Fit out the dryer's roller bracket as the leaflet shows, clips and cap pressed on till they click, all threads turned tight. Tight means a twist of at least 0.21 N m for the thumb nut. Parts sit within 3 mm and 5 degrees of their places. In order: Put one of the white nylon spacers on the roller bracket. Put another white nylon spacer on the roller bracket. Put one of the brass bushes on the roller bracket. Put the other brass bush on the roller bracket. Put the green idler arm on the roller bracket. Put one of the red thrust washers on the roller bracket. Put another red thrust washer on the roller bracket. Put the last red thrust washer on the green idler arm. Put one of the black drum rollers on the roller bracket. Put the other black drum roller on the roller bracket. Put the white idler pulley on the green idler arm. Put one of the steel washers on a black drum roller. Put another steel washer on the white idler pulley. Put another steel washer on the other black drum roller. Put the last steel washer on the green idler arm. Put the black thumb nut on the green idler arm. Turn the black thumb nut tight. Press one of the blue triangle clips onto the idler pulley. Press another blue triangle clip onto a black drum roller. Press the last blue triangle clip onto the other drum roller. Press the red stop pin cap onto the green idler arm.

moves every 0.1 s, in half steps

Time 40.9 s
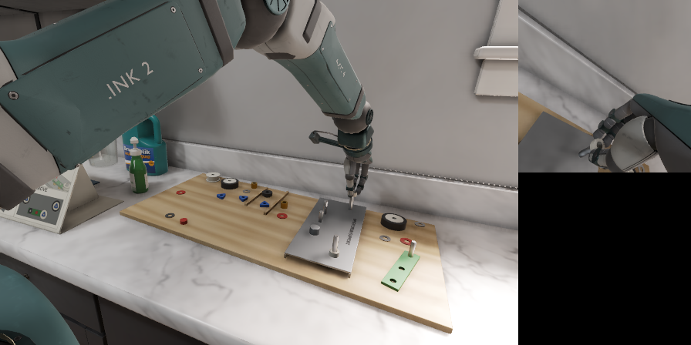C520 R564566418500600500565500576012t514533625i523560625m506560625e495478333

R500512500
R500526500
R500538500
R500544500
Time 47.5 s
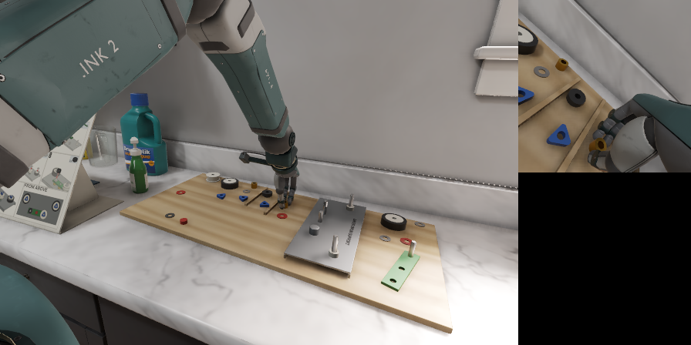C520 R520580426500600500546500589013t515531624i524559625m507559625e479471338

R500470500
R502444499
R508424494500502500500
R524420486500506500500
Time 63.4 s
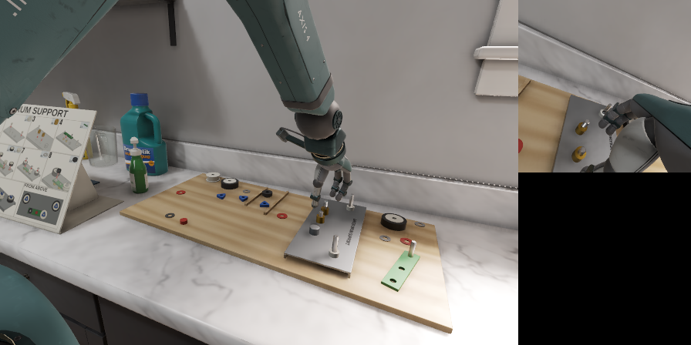C520 R542563397492599511577499564058t515510624i524583625m506584626e482455318

R504500489484476487500
R504500492487480490500
R502502493491486495500
R502508496495492497500
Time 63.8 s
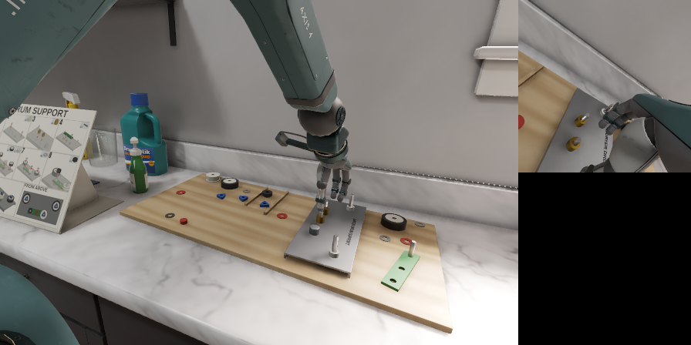C520 R543563395499600501567500574058t515510624i524583625m506584626e482455318

R502512499498496497500
R502508499
hold
hold
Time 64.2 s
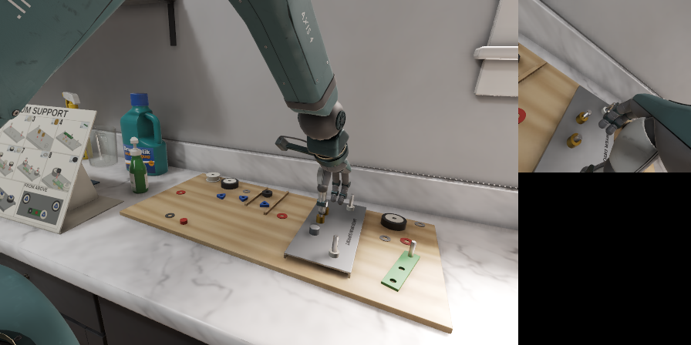C520 R543565395500600500565500576058t515510624i524583625m506584626e482456319

hold
Ri500501500
Rt516506501i500511499m500504501
Rt543530494i501529494m500516501
Rt553554477i502545484m499541496
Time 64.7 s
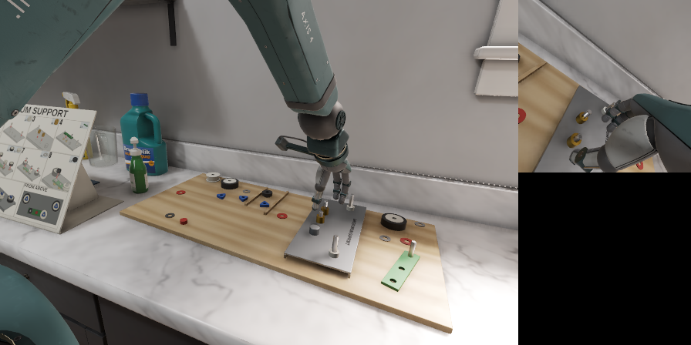C520 R543564395500600500565500576059t536519625i524597624m506590627e482456319

Rt535569460i502544476m498554484
Rt500566456i501525483m498543481
Rt485542471i500510491m499522485
Rt489516489i500506494m500510491
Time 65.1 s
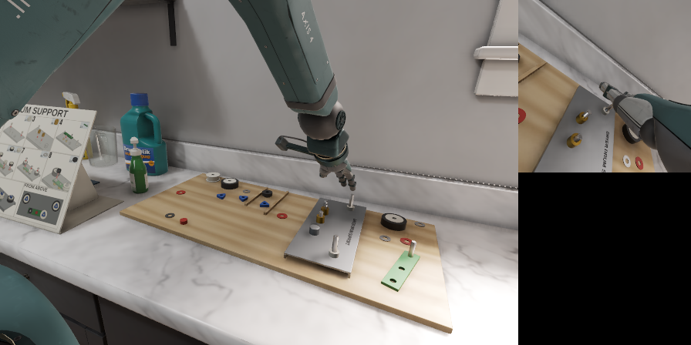C520 R543564395500600500565500576028t563600576i526639602m504647608e482456319

Rt497500501i497494506m500499501
Rt496486510i491464524m499457519
Rt486473514i490431527m500410503
Rt475461507i495426515m502408465
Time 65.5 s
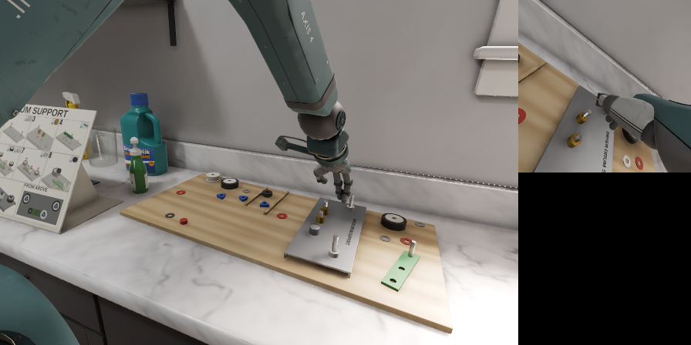C520 R543564395500600500565500576000t551581589i516589628m504576620e482456319

Rt467460495i500446501m502446454
Rt476470492i502472496
Rt486484494i501490498m501497491
Rt494494498i501494498m500499494
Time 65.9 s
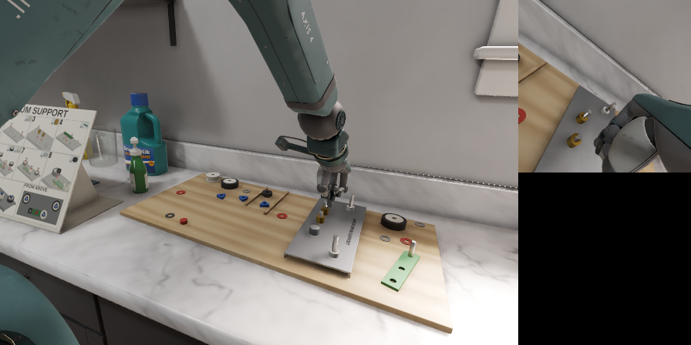C520 R543564395500600500565500576000t523546581i517550625m506543579e482456319

R500498500t498498499m500500495
R500490500t499499499
R502482496i499502501
R506472485500502500500i499502501
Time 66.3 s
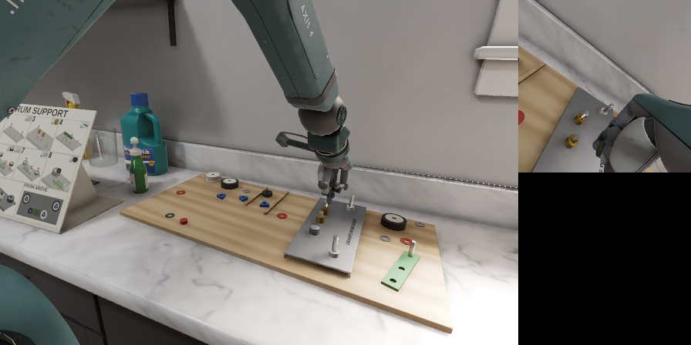C520 R543562394500600500565500576000t522544580i517547624m506544575e482455318

R512468473500506500500
R519476460500508500500
R528488448500510500500
R536496433498514501500
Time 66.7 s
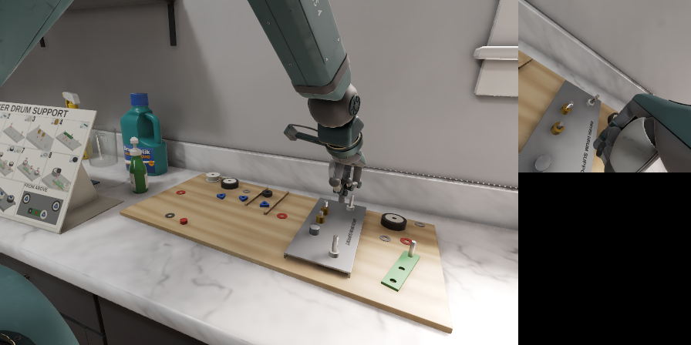C520 R548557385500600500571500571000t521544580i517548625m506544575e481452312

R542500418498518501500
R545500409500518500500
R547500407500520500500
R543502415500518500500
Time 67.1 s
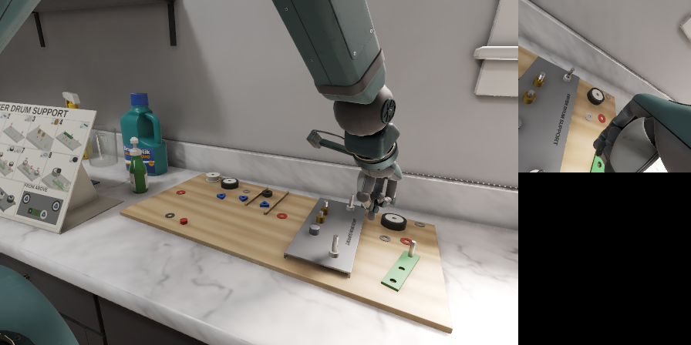C520 R556558368500600500579500561000t521544580i517548625m506544575e482449305

R539506426500516500500
R533520438499512498500
R526536449499510498500
R518548465498508501500
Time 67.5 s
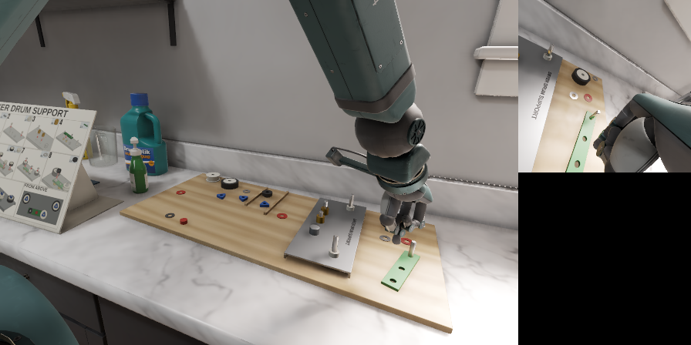C520 R563563354500600500585500553000t521544580i517548625m506544575e485450302

R511552479
R505544491
R502528496
R500512497
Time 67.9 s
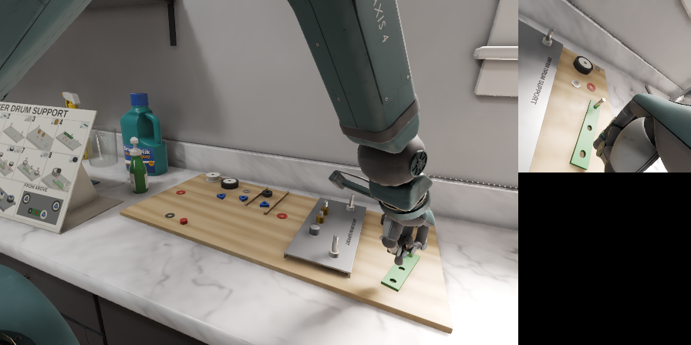C520 R564571352500600500586500552000t521544580i517548625m506544575e490453304

R499504498
hold
hold
R499512498
R498526497
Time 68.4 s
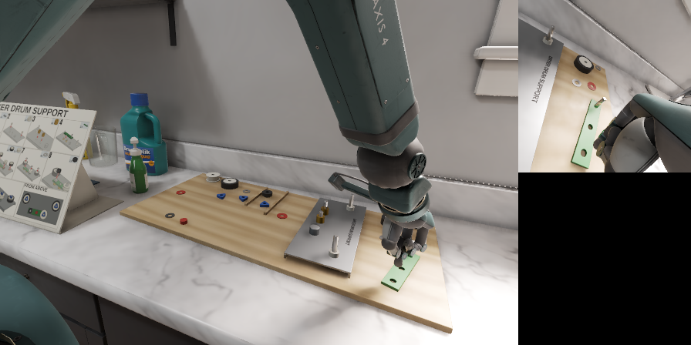C520 R564572352500600500586500552000t521544580i517548625m506544575e491454304

R499534498
R500534500
R500528500
R500518500
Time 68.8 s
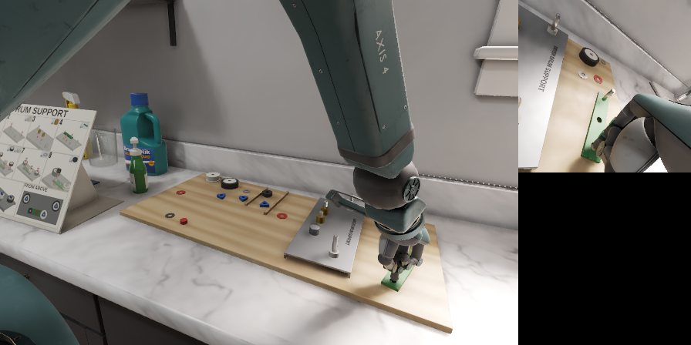C520 R563579352500600500586501552000t521544580i517548625m506544575e494457306

R499510498i500499500
R499510498500500500500
R495510504i500501500
R491508507498498501500i500502501
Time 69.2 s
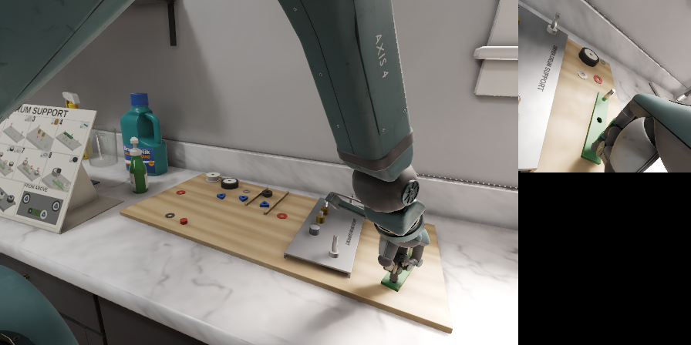C520 R563580352500600500586500552000t521544580i518546624m506544575e495457306

R484506518500496500500
R479502525500494500500
R478502527500494500500i499503501
R480502523500494500500i499503501
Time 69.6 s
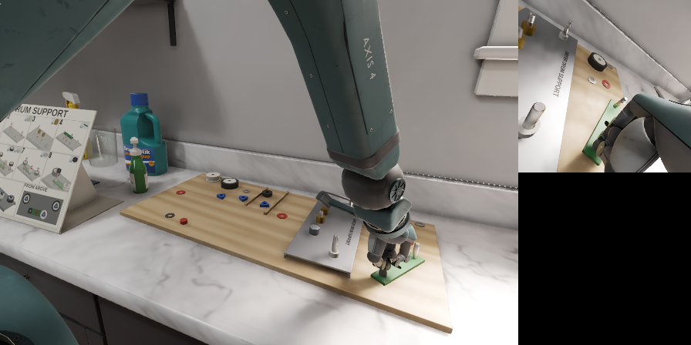C520 R560580356500600500584500555000t521544580i518546624m506544575e493457308

R477502513
R475502504500496500500i499503501
R475504491498498501500i500501500
R480504480498502501500i500498500
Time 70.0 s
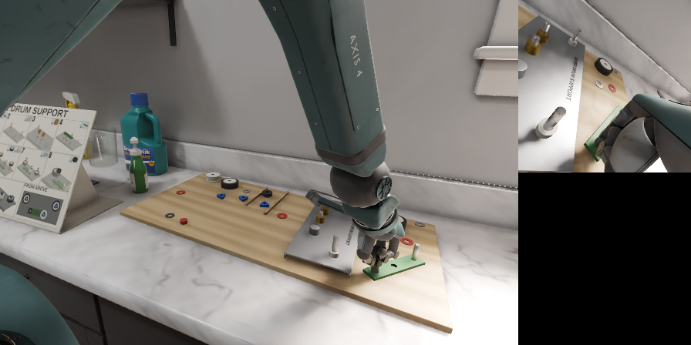C520 R556580357501600500582499557000t521544580i516552626m506544575e491456308

R488504471500504500500i500499500
R496502465500506500500i501496499
R502502460498508501500
R508504461498508501500i500496499
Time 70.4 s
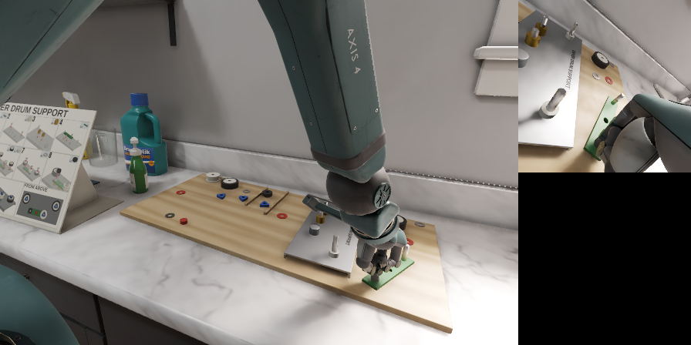C520 R554580351500600500584499554000t521544580i517550625m506544575e491454306

R514502466498508501500i500496499
R522502470498508501500i500497499
R533502471500508500500
R539502469500510500500
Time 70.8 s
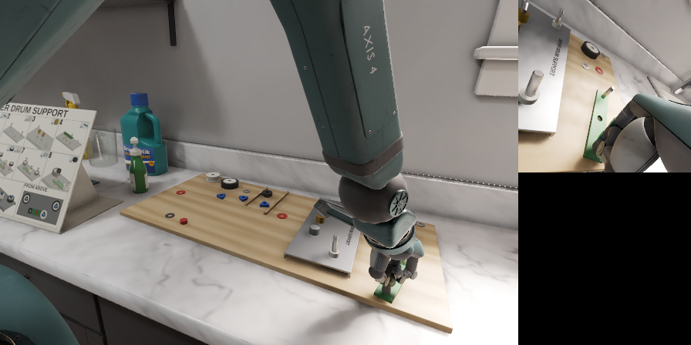C520 R559580345500600500587500549000t521544580i518544623m506544575e492455303

R538502470500508500500
R535500473500508500500i499503501
R534500478500506500500
R536502487500504500500i499504501
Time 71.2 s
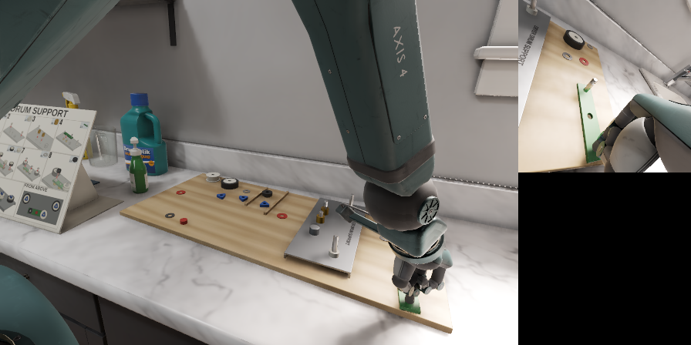C520 R566580340500600500590500543000t521544580i518544623m506544575e495456301

R538502496500504500500
R538502500i499504501
R536502507
R534500517i499505502
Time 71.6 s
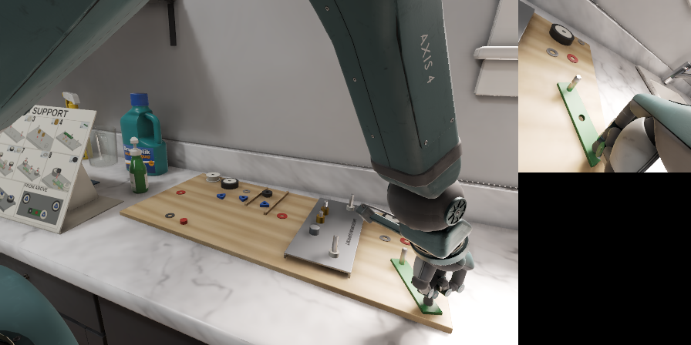C520 R573580340499600500591501542000t521543580i518543623m506544575e499459301

R529500531502496499500i499506502
R528500542i499506502
R524502547500494500500i498507502
R521502550500492500500
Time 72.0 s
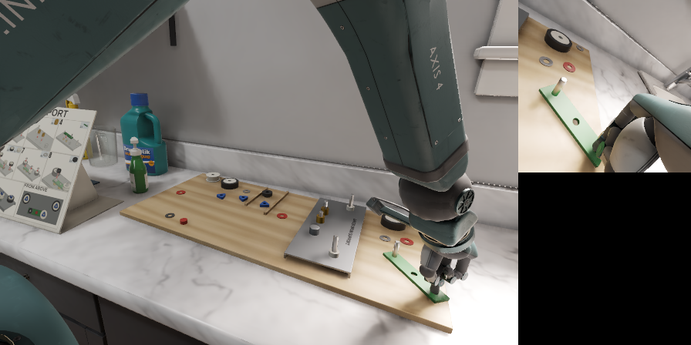C520 R579580347500600500590500544000t521544580i518545624m506544575e502463305

R521502550500494500500i498507502
R524502550500494500500i498508502
R524502550502494499500
R521504552502494499500i498508502
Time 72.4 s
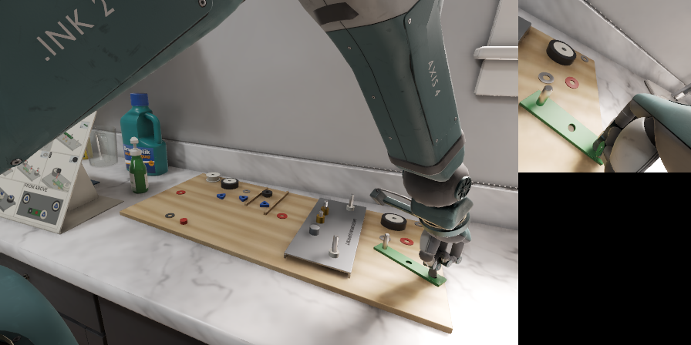C520 R584580358500600500588500548000t521544580i518546624m506544575e504467309

R520504551500494500500
R519504546500494500500
R515504542i498509503
R508504537502496499500
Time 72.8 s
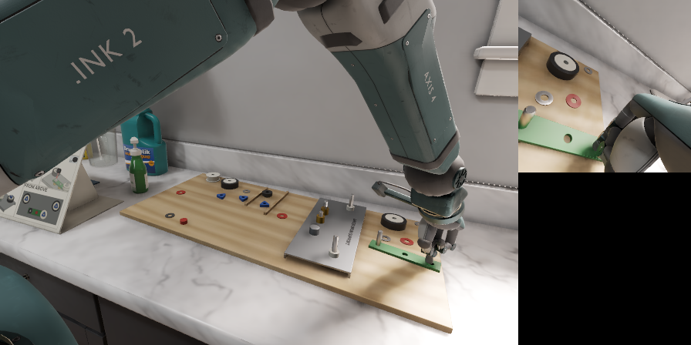C520 R588580367500600500586500552000t521544580i518546624m506544575e506472313

R499506534500496500500i498510503
R490506533500494500500i498510503
R480506533500494500500
R473508534500494500500
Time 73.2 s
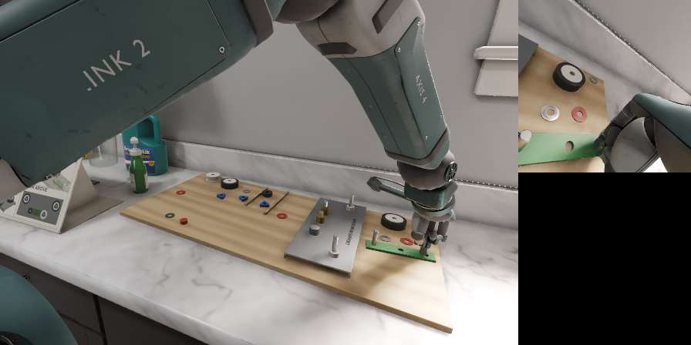C520 R587579373500600500584500555000t521544580i517552626m506544575e506474316

R472508532500494500500i499506501
R474510531498494501500i500502500
R477510523i500499500
R480508516500498503500i499500500
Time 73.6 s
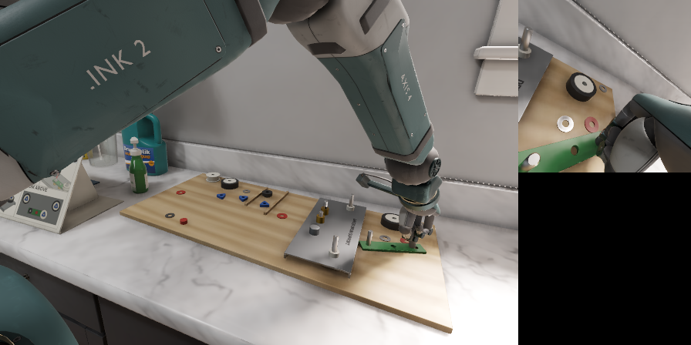C520 R584579378501600500582499558000t521544580i516556627m506544575e504473318

Ri500497499
R486510511498498501500i501492498
Ri502489497
R488512507i502487497
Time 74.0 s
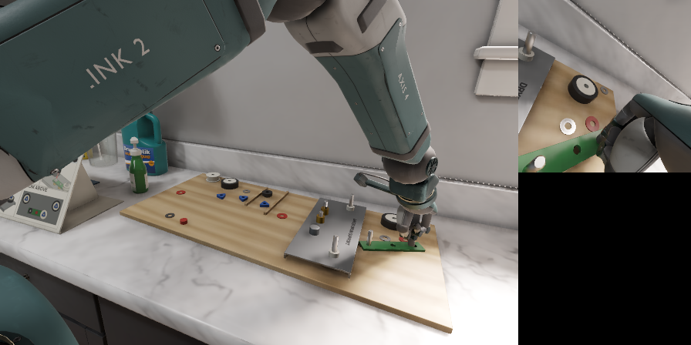C520 R583579379501600501581499558000t521544580i515560628m506544575e504473318

R487510506i502486496
R487498506i502485496
R487482506i503484495
R490458503i503482495
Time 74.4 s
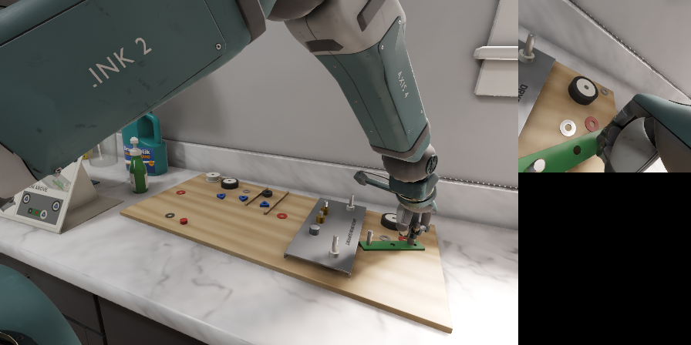C520 R583578379501600500581499558000t521544580i515560628m506543575e503472318

R490444500i503480494
R500450503i503480494
R513470507498502501500i503482494
R523490507i503486495
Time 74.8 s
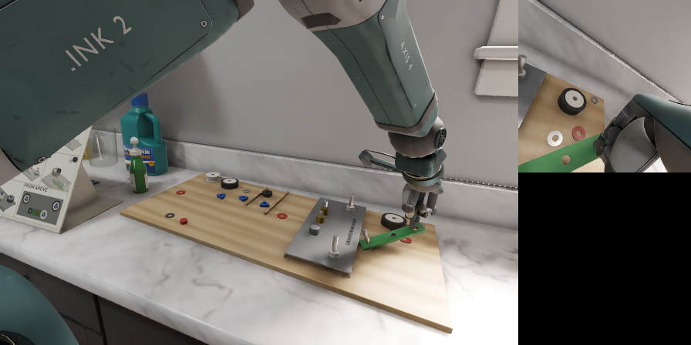C520 R584568379501600500581500558000t521544580i517547624m506543575e502469316

R525506503500502500500i501496498
R516518500i499504501
R506522501i499504501
R500516500i499504502
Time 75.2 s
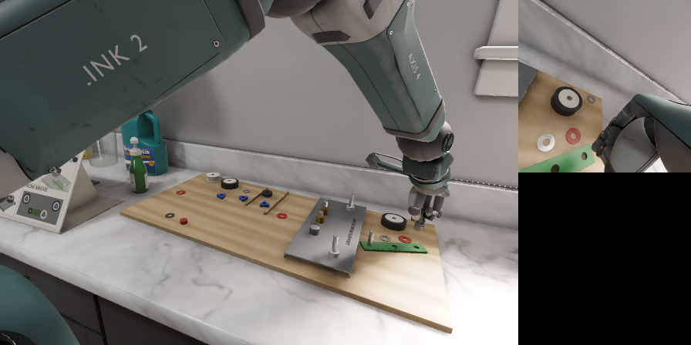C520 R588571380500600500582500557000t521544580i518544623m506544575e504473317

hold
Ri499501501
Ri499502501
R502500499
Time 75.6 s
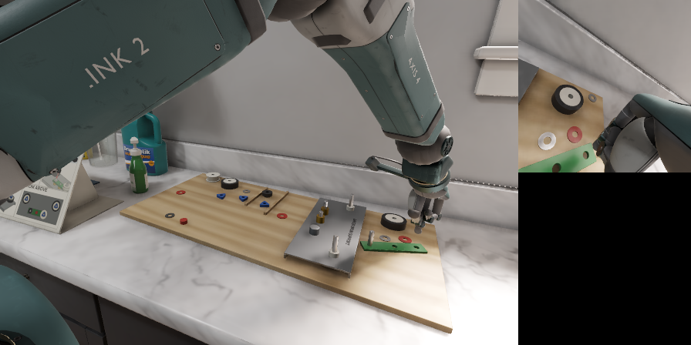C520 R588571380500600500582500557000t521544580i517546624m506543575e504473317

R505510496500502500500
R507524492
R505534493
R502538496
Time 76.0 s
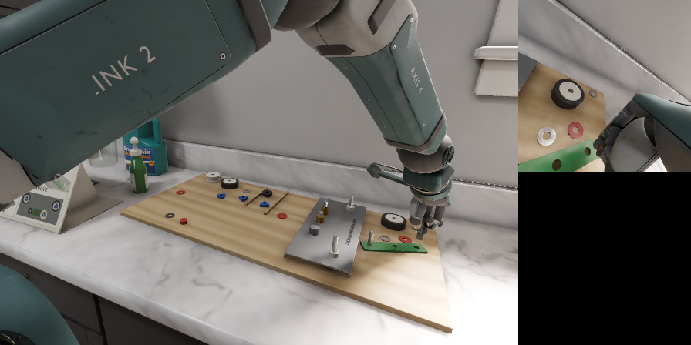C520 R589575379500600500582500557000t521544580i517548625m506544575e506475318

R502530499
R502518499
R499512498i500499500
hold
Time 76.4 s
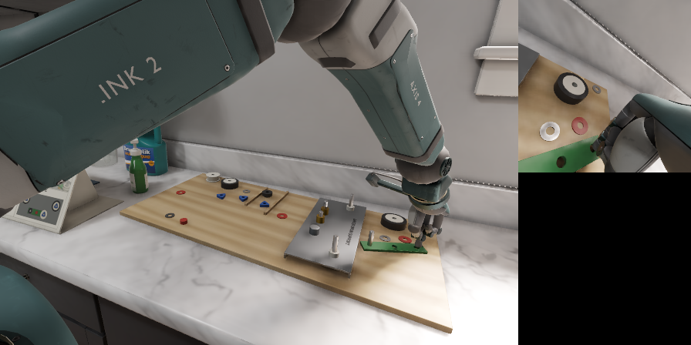C520 R589579379501600500583499556000t521544580i518545624m506543575e507477318

R498508494i500503501
R496508485500502503500
R493508472501504502500
R492508461500504500500i499503501
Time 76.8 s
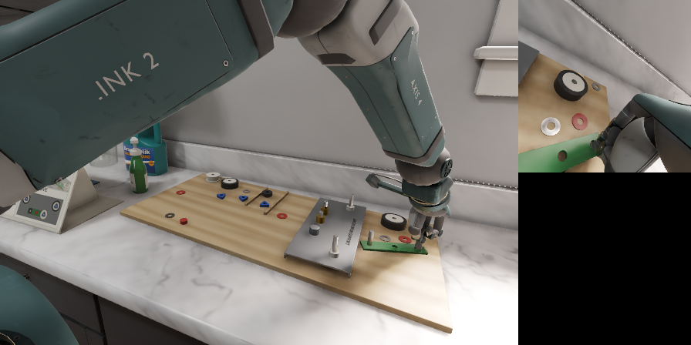C520 R589579377500600500583500556000t521544580i518546624m506543575e507476317

R491508453498506501500i499504501
R490510452
R491510456498506501500i499503501
R490500462i499502501
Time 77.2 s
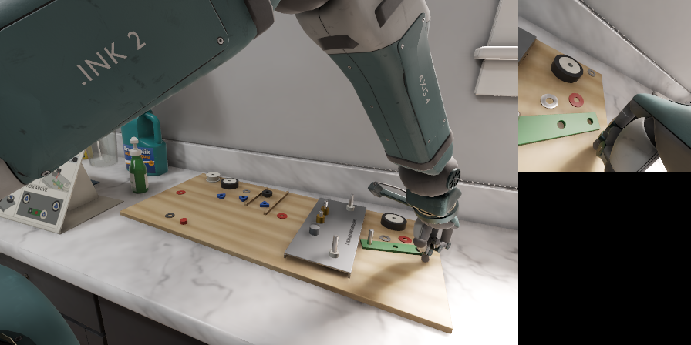C520 R587580367500600500586499552000t521544580i517547624m506544575e506471313

R481500466498504501500i500501500
R475500471
R470500478i500499500
R468500485i500498500
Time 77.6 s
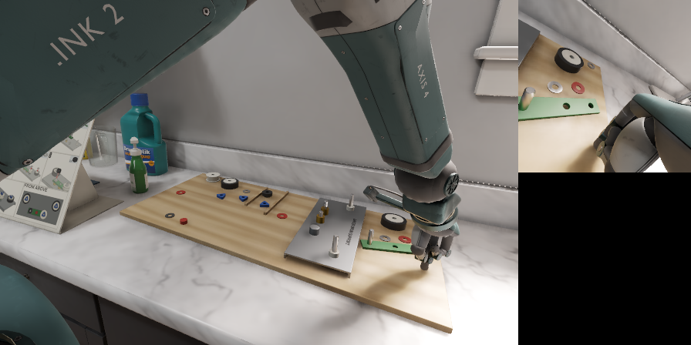C520 R583580361500600500586500550000t521544580i517549625m506544575e503467311

R464500493500498500500i500497499
R461502495500496500500i500499500
R455500492
R453500486500498500500
